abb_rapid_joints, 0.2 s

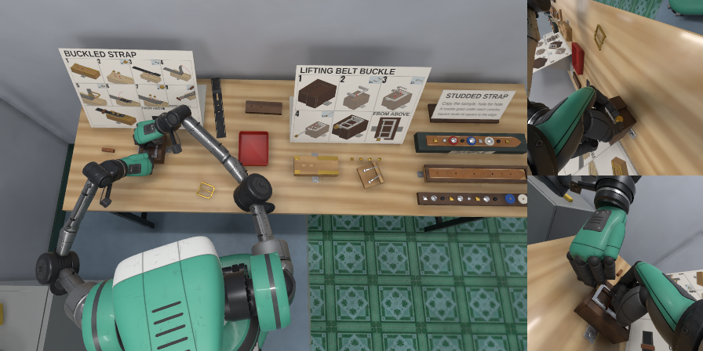R joints 86 1 -53 51 93 -72 -53, 601 136 65, -1 25 -97, -3 97 25, 0, tips 21 44 80, 17 50 125, 6 43 74, -10 40 66, -22 39 60. L joints 57 47 -33 113 71 -79 -71, 559 158 53, 64 11 -76, 17 95 28, 3, tips 14 -34 124, 16 -58 125, 6 -44 70, -10 -40 61, -21 -40 56. Torso joints 168. Base. Camera 121 -187 1149, 28 -5 -96, -16 -99 1
T_ROB_R: MoveAbsJ [85.7,0.5,-52.9,51.0,92.9,-72.3,-53.2], vmax, fine, tool0;
T_ROB_R: g_MoveTo 0.0;
T_ROB_R: Set_thumb [20.7,44.2,80.1];
T_ROB_R: Set_index [16.9,49.7,125.0];
T_ROB_R: Set_middle [6.1,43.4,74.4];
T_ROB_R: Set_ring [-9.5,40.4,66.4];
T_ROB_R: Set_little [-22.2,38.8,59.8];
T_ROB_L: MoveAbsJ [57.4,47.2,-33.4,113.5,70.8,-78.7,-71.3], vmax, fine, tool0;
T_ROB_L: g_MoveTo 2.5;
T_ROB_L: Set_thumb [14.3,-33.7,123.7];
T_ROB_L: Set_index [15.9,-58.5,124.7];
T_ROB_L: Set_middle [6.2,-43.9,69.8];
T_ROB_L: Set_ring [-9.8,-40.2,61.4];
T_ROB_L: Set_little [-20.9,-40.0,55.6];
Set_torso [168.5];
Set_base [0.0,0.0,0.0];

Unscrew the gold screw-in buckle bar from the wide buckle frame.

T_ROB_R: MoveAbsJ [85.7,0.4,-52.9,50.5,92.9,-72.4,-53.5], vmax, fine, tool0;
T_ROB_R: Set_thumb [20.7,44.3,80.0];
T_ROB_R: Set_index [15.8,53.1,125.2];
T_ROB_R: Set_middle [6.1,43.1,75.2];
T_ROB_R: Set_ring [-9.5,40.4,66.3];
T_ROB_R: Set_little [-21.7,38.1,60.2];
T_ROB_L: MoveAbsJ [46.3,48.6,-22.2,108.7,88.2,-68.3,-78.4], vmax, fine, tool0;
T_ROB_L: g_MoveTo 0.0;
T_ROB_L: Set_thumb [16.4,-43.0,120.8];
T_ROB_L: Set_index [16.9,-49.5,121.7];
T_ROB_L: Set_middle [6.2,-43.9,66.8];
T_ROB_L: Set_ring [-9.9,-40.2,59.7];
T_ROB_L: Set_little [-20.9,-40.0,53.6];
Set_base [-0.1,0.0,0.0];
